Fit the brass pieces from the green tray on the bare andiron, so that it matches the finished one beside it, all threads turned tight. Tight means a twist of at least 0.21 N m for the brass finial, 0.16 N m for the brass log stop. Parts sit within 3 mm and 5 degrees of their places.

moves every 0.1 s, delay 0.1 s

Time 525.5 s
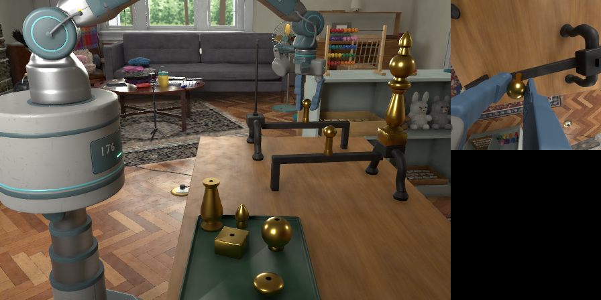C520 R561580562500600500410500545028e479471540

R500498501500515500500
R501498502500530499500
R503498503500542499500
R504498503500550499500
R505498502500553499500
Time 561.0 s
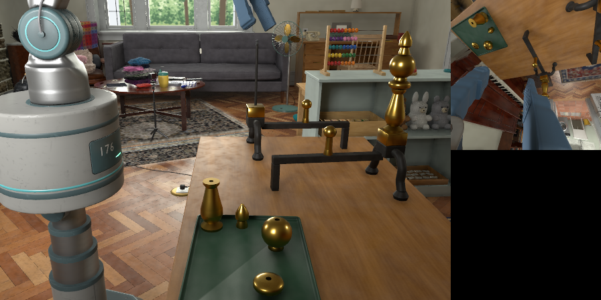C520 R527515498545584469557500582064e413419517

R487507471500485501500
R489507476500487501500
R489507479499488500500
R489507481499489500500
R489507482499490500500
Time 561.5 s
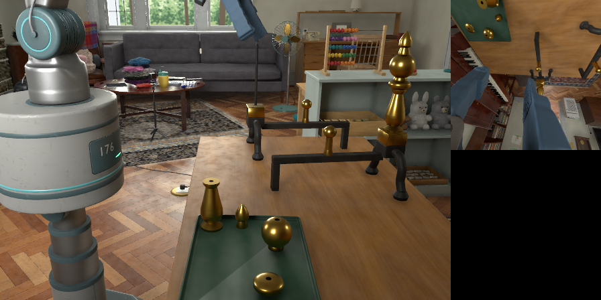C520 R521520482552584483531500595064e407418513

R489508483500490500500
R489509483500490500500
R489510483500489500500
R488512482499488500500
R486514480499487500500
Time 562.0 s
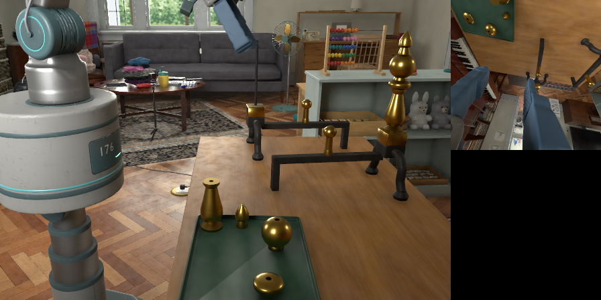C520 R515525472554584494512500599064e408418509

R483518479500485500500
R481523477500483500500
R479528474499481500500
R477534473499478500500
R477540474499479501500
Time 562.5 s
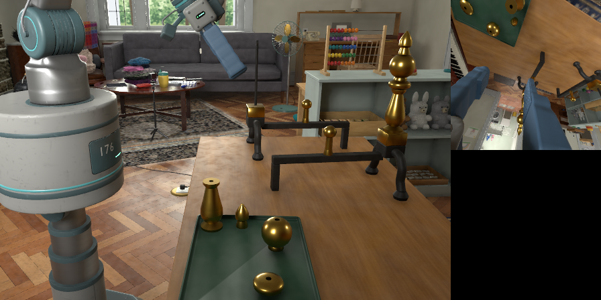C520 R506537459554584510482500598064e415421498

R479543476499482501500
R481546480499485500500
R484548483499488500500
R488549488500491500500
R493547492500495500500
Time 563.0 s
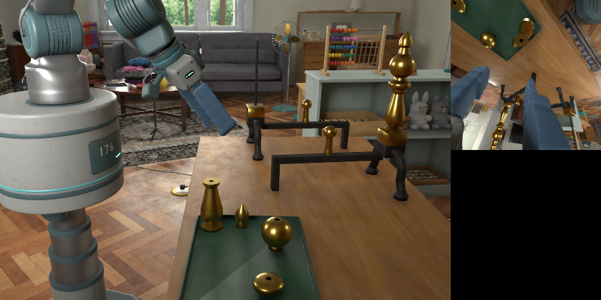C520 R496564446547584528450500586064e429436470

R496539496499498501500
R498525499
R499512501499500500500
R499504501
hold
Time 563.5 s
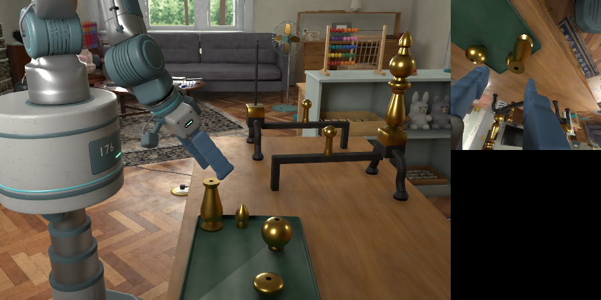C520 R494579444546584530446500584064e434443463

hold
hold
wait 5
R500499503
hold
hold
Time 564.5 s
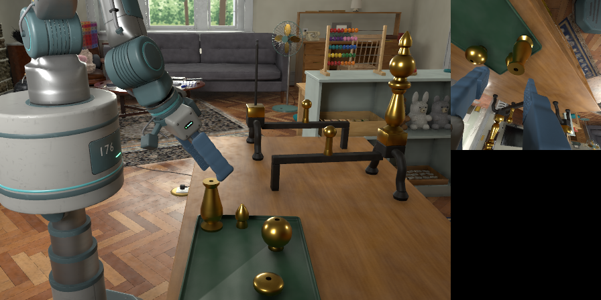C520 R494580444546584529446500584064e434444463

hold
R500507502500500500495
R500516502
R500527502
R499534502
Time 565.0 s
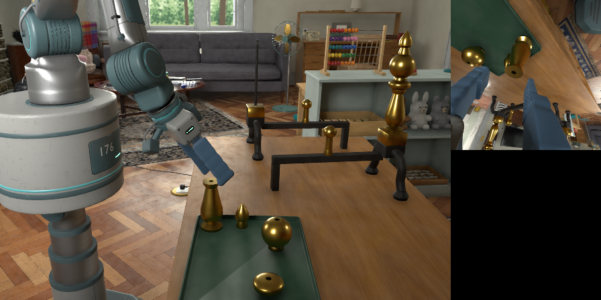C520 R495584444546584529446500584061e436446461

R498537502
R499534501
R500525500
R500516500
R500511500
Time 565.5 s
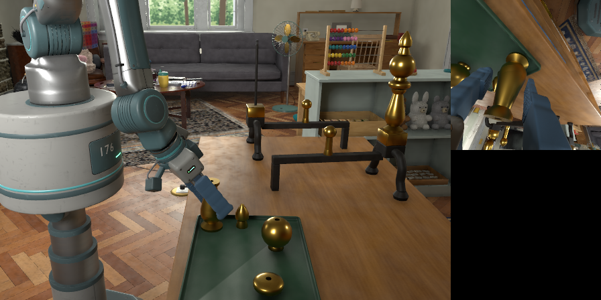C520 R495603444546584530446499584059e443460452

R500508499
hold
R499500501
hold
hold
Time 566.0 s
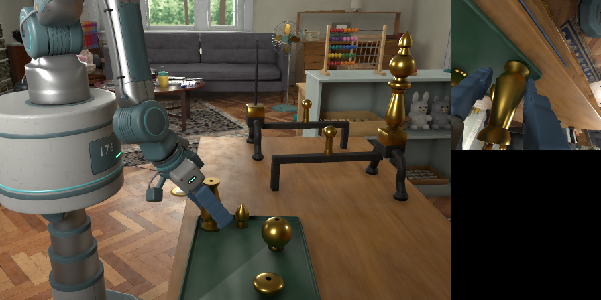C520 R495606444546584529446500584059e444462450

R500499501500500500460
R500499501500500500460
R500499501500500500460
R499498501499500500460
R499498501499500500490
R499498501500500500490
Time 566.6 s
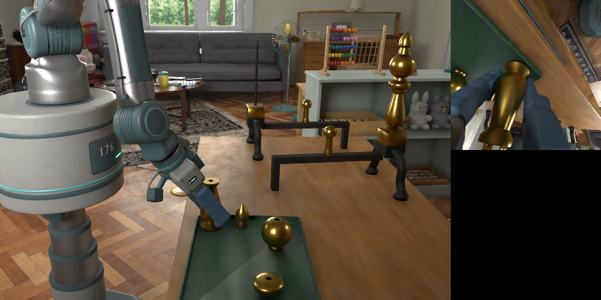C520 R495606444546584529446500584044e444462451

R500497501500500500490
R500491503
R500483506
R502474515
R505468524500499499500
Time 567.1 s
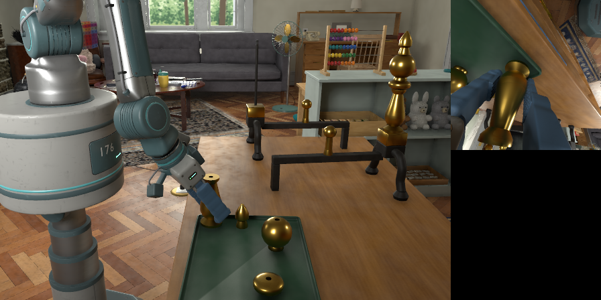C520 R495603445545584529447500585044e443460452

R507463532500497499500
R507461537500495500500
R507461539500493500500
R508462539500492500500
R508463539500491500500
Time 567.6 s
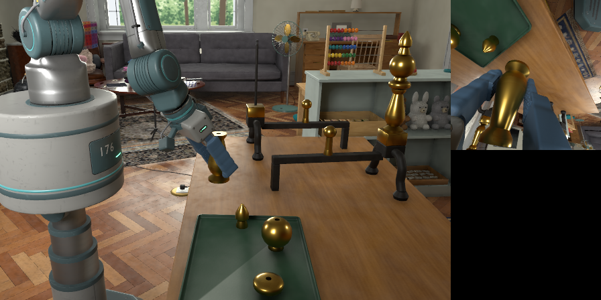C520 R499584462544584532441500581044e441444469

R508463540500490500500
R508463541501489499500
R508463541501489499500
R508463541500489500500
R508463542500489500500
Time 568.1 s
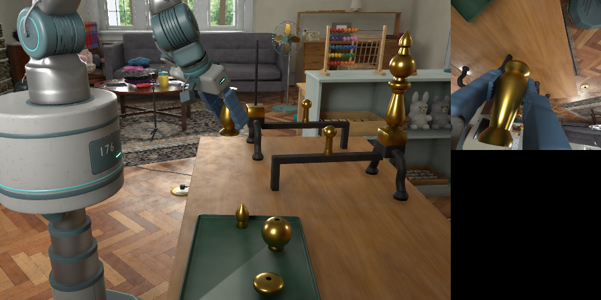C520 R504563486536584540426500567044e434429491

R508464542501489500500
R508464541501489499500
R508464541500489499500
R508465542500489499500
R509466542501489500500
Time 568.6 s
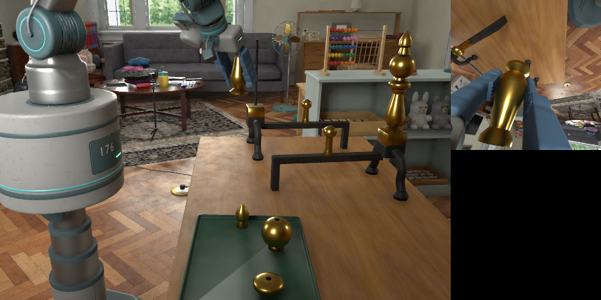C520 R507547506528585545415500552044e427424502

R509466542501489500500
R509466542501489499500
R509467543501490499500
R509468543501491499500
R509469544500492499500
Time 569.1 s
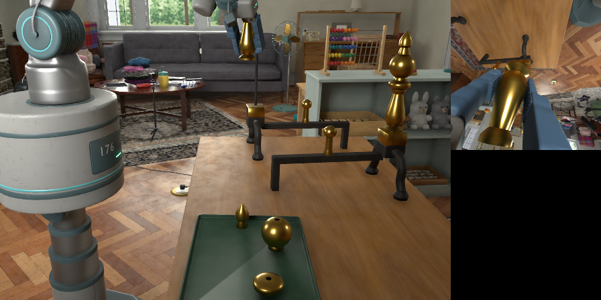C520 R512529529518584550406500534044e423421511

R509470545501493499500
R509473545501495500500
R509479543501496500500
R509484539
R507491529
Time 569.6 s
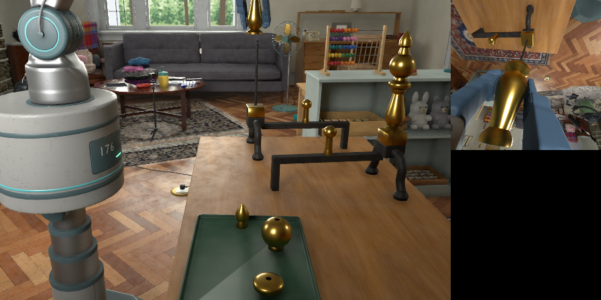C520 R517516554512585552403499523044e423421518

R503497517
R501499507
hold
hold
R499498498500500499500
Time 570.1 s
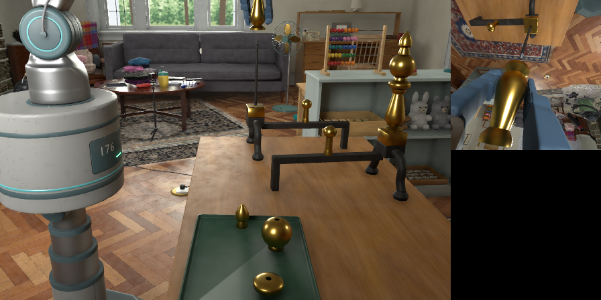C520 R519514564512584553403499523044e425422520

hold
hold
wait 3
R498497497
hold
hold
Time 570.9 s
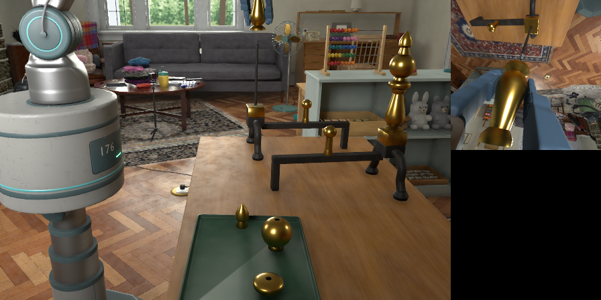C520 R520515563512584553403500523044e425422520

R498498499
hold
R498498499
R498503499499500500500
R499509499
R499512499
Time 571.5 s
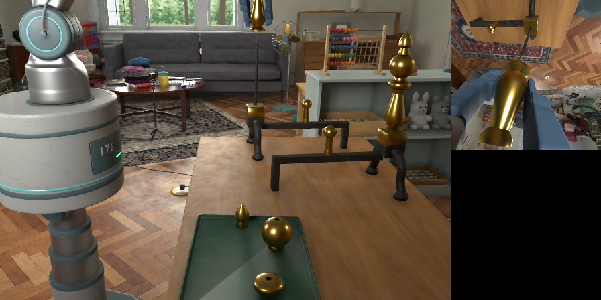C520 R519517563512585552403500522044e426422520

R498510498499500500500
R498508498
R498507499500500500500
R498506499
R499504499
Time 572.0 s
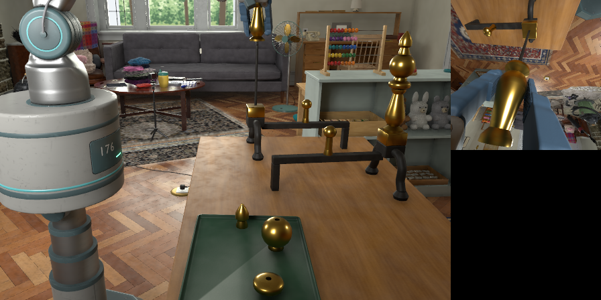C520 R519523563511585552403499522044e428423521

R499501499
hold
hold
R498506499
R498516499
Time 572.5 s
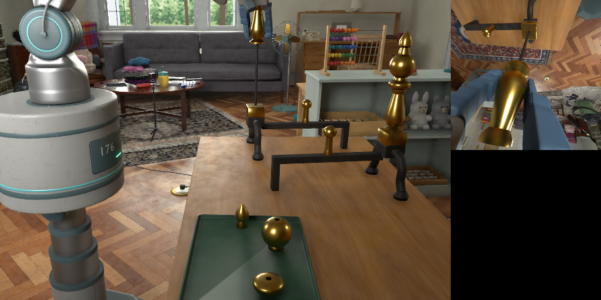C520 R519525563511585552403499522044e429424521

R499528499
R499536499
R499541499
R499541499
R498541499
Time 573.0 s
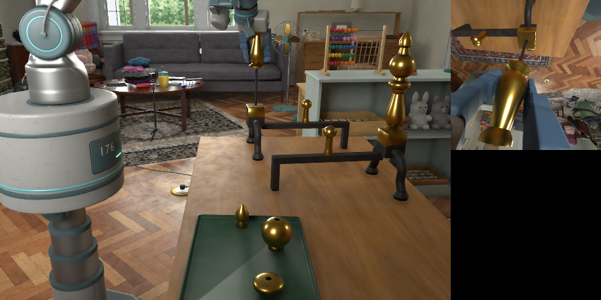C520 R519544563511585552403499522044e438428521

R498541499
R498539499
R498535499
R499526499
R498517499
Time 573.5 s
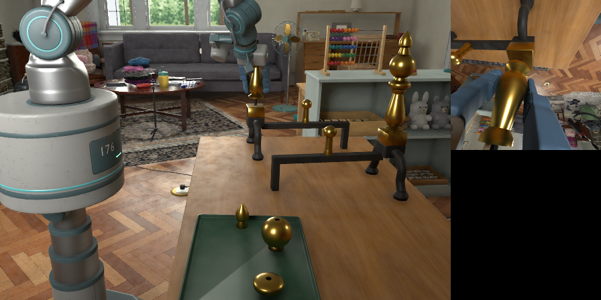C520 R519566563511585552403499522044e451436523

R498510498
R498505498
R499501499
hold
hold
R498501499500500500520
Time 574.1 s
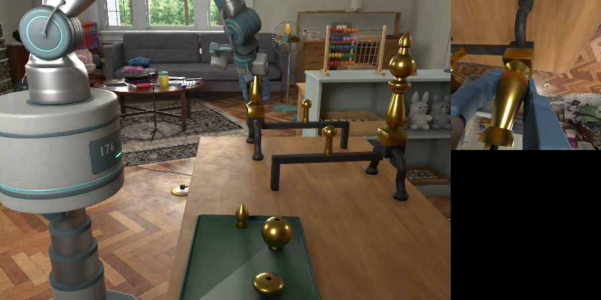C520 R519570562511585552403499522043e455439523

hold
hold
hold
R499498500
hold
R497498498
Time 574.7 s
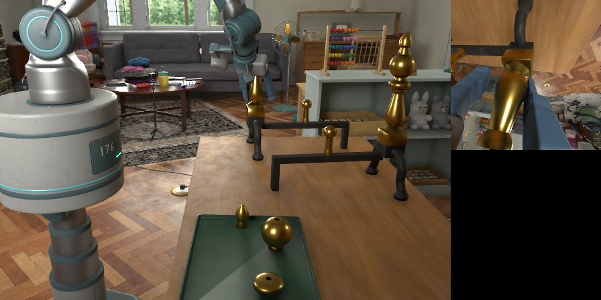C520 R519571562511585552403499522063e456439523

R495498496
R494497492
R494496488
R494497478
R495499463
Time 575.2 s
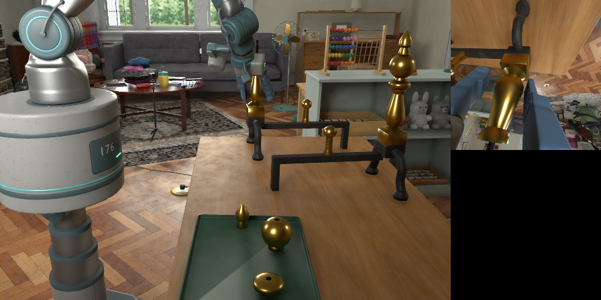C520 R517570558511585552403499522063e454438521

R495501451499500500500
R495503446498499501500
R496505445497499501500
R497506444496499501500
R497506444494499502500
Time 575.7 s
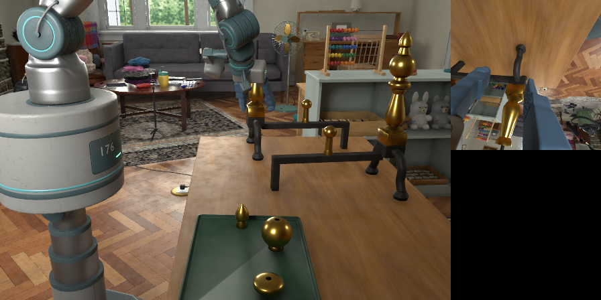C520 R516572531510586550402499521063e454439509

R497506444493499502500
R497507444493498502500
R497507443492498502500
R497507443492498502500
R497506444492498502500
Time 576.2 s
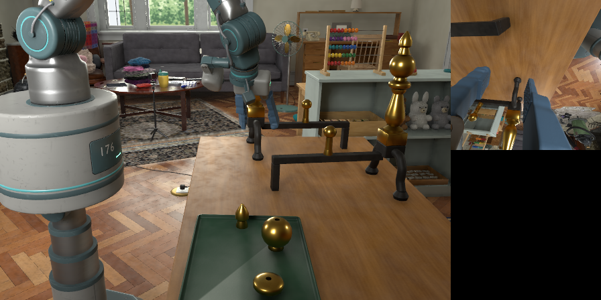C520 R515576497505592539402498518063e455443493

R497507444492498502500
R498508444491498502500
R498508444491498502500
R498507444492498502500
R497508444492498502500
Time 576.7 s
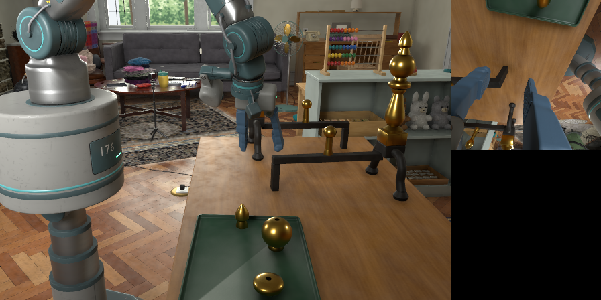C520 R514581466500596526401496515063e456449480

R498508444492498502500
R498508444491498501500
R498508444491498501500
R498509445491498501500
R499510445492498502500
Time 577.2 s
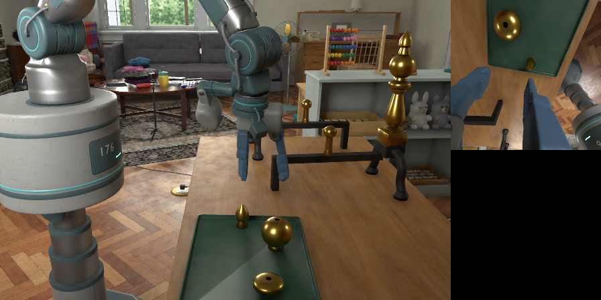C520 R513585438497599514401496512063e457456471

R499510445492498501500
R499510445493498501500
R498510446494499501500
R498512446495499500500
R499514449496499500500
